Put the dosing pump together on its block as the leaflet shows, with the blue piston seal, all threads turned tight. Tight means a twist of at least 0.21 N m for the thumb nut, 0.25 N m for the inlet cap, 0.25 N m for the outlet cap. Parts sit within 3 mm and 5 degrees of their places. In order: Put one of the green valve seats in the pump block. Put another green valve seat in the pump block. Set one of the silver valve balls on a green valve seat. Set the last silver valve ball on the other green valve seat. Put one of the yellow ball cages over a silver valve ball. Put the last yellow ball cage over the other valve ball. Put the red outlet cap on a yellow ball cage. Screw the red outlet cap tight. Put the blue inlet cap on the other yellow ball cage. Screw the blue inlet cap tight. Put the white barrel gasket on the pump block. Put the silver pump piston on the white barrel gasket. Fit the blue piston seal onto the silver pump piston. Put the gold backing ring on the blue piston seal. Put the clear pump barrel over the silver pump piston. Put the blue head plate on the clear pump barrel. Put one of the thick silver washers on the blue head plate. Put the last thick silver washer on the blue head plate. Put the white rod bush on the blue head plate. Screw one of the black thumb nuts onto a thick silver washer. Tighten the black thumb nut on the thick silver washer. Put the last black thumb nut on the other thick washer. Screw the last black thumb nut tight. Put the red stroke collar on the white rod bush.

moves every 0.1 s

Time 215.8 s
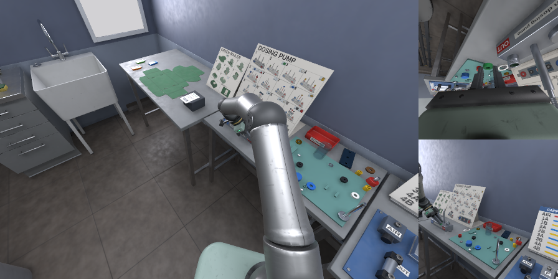C548 R554659401564576489517500599021e535569331

R479495531501472500500
R478495531500472500500
R478495532500472500500
R478495533500472500500
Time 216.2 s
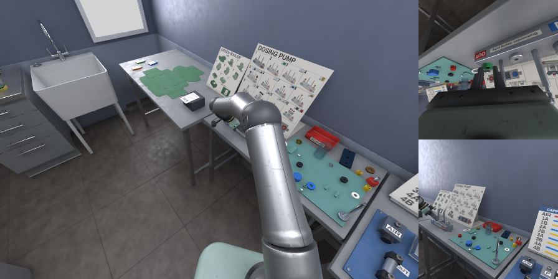C548 R544657415562576517473501596021e531568330

R478495533500472500500
R477496534501472501500
R477496536501472501500
R477496539500472500500
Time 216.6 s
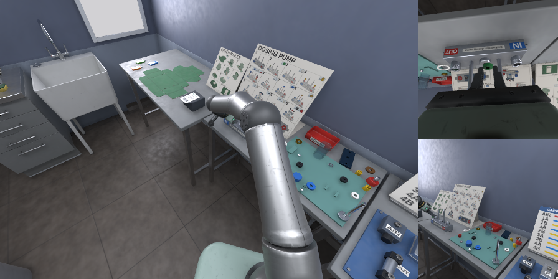C548 R535655429551577539440500580021e530568330

R476497542500473500500
R478498543501477501500
R485500542501482501500
R503504536500490500500
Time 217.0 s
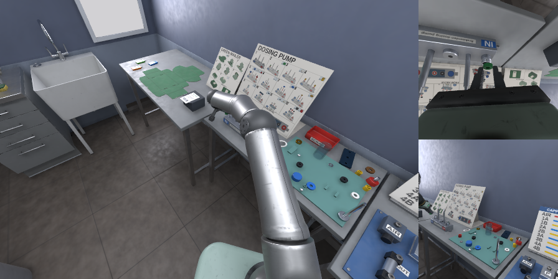C548 R525654447535577554416500554021e532579335

R518507528
R521510519
R516511512501500500500
R508507505
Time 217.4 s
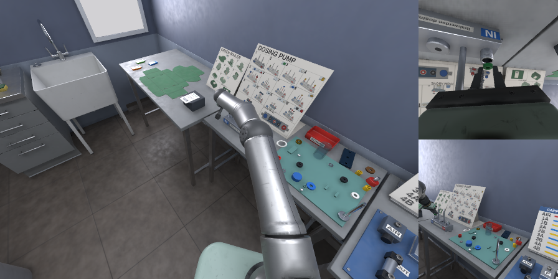C548 R533658457533577555414500551021e534592339

R502503501
R500501500
hold
hold
hold
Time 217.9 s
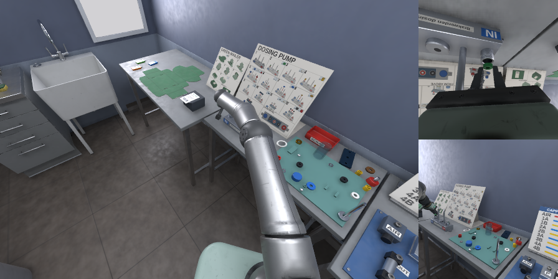C548 R533659457533576555414500551021e534592339

R500502500
R500505500
R499506500
R499504500
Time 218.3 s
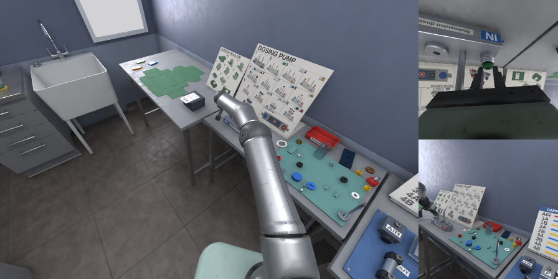C548 R533661457533576555414500551021e534593339

R500503500
R501503500
hold
hold
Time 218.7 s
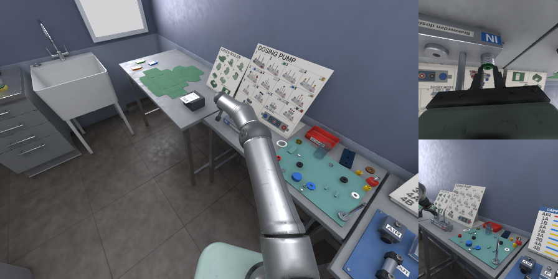C548 R533662457533576555414500551021e534594339

hold
R500500500500500500510
R500500500500500500507
hold
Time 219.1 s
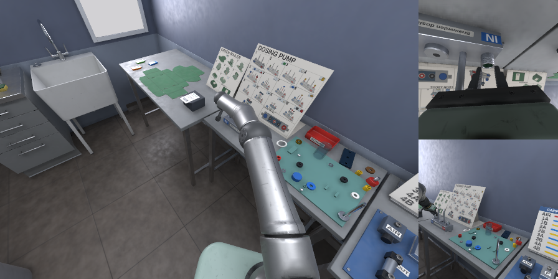C548 R533662457533576555414500551028e534594339

hold
hold
hold
hold
R500493500
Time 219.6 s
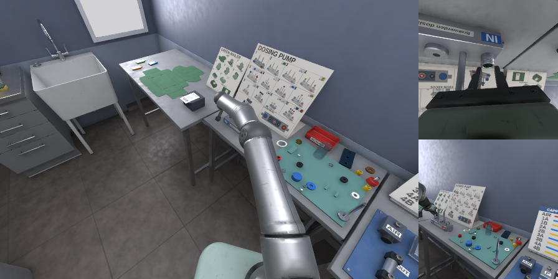C548 R533661457533576555414500551028e534594339

R500484500
R500469500
R500458499
R502449498
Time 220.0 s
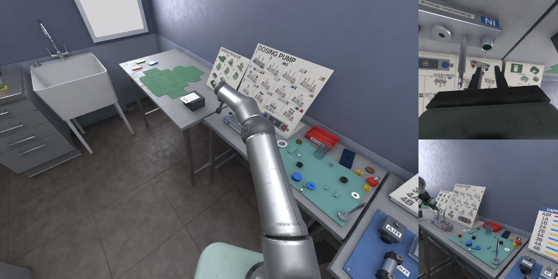C548 R533646457533576555414500551028e535587338

R505449495500501501503
R516457486499506501500e513470491
R528469476497513502500
R535483471495520503500
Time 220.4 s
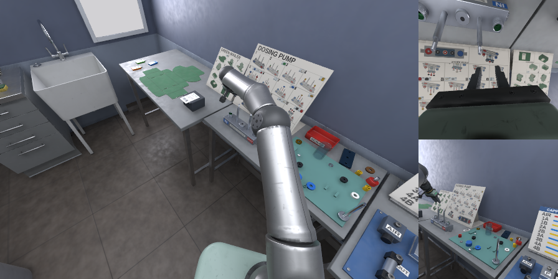C548 R542629449538579548422500563031e539574334

R535495470495526505500
R533503471495528506500
R534506472495529506500
R532509473496530506500
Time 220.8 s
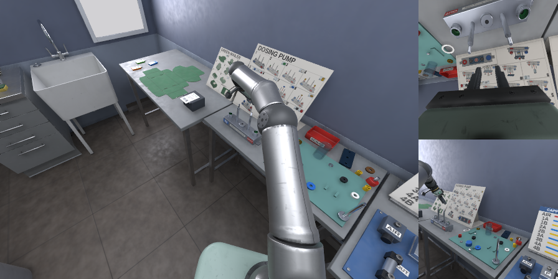C548 R557630436547585524456499590031e543573333

R531511474496531507500
R532511474497532508500
R532513474499533509500
R532514473500534509500
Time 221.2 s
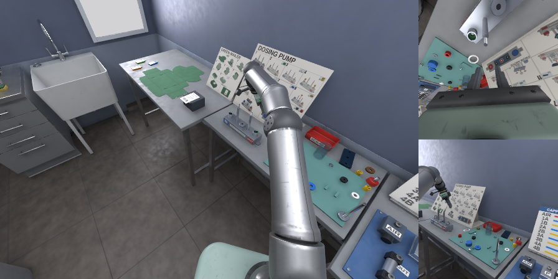C548 R571635424540591499504499600031e549578334

R533516472501536509500
R534518471502537509500
R535518470504538509500
R535519470505539509500
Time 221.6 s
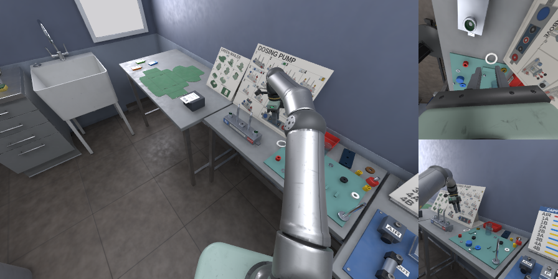C548 R586643411522596485559499581031e563576332

R536521469507540508500e542483480
R536523469508539507500
R536524469508538506500
R536526469508536504500
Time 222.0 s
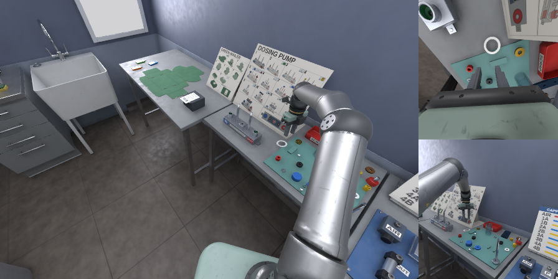C548 R601652399505599488592500540031e580568321

R535527469509534502500
R533528471508530501500
R529530474506524501500
R521528482504514500500
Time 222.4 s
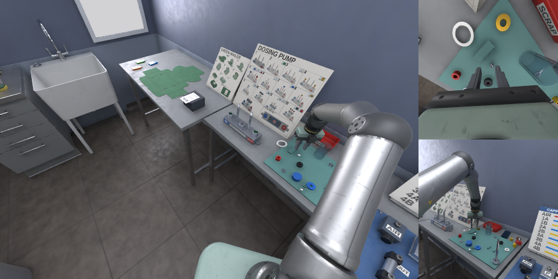C548 R616667385500600499600500492031e589563312

R511522491
R504513497
R501506499
hold
